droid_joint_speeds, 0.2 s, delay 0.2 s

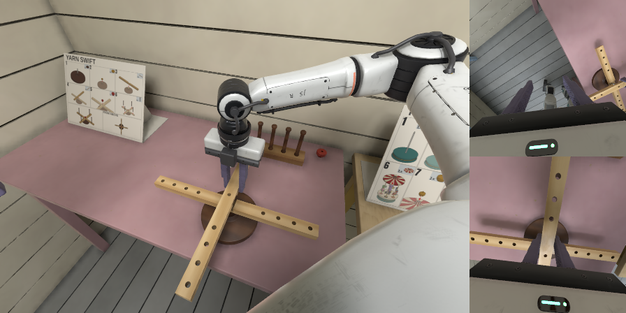R joints 97 47 -106 109 -89 78 -68, 432 -206 928, 0 0 -100, -77 -64 0, 32. L joints 111 44 -88 96 108 -105 72, 450 219 1139, 0 0 -100, 29 -96 0, 80. Torso joints 402. Base. Head -30 45. Camera 140 -40 1374, 61 -35 -71, -50 -87 0

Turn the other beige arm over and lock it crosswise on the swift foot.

[-0.11, -0.02, -0.04, -0.04, -0.10, -0.10, 0.00, 1.00, 0.00, 0.00, 0.00, 0.00, 0.00, 0.00, 0.00, 0.38, 0.000, 0.000, 0.000, 0.00, 0.00, 0.00]
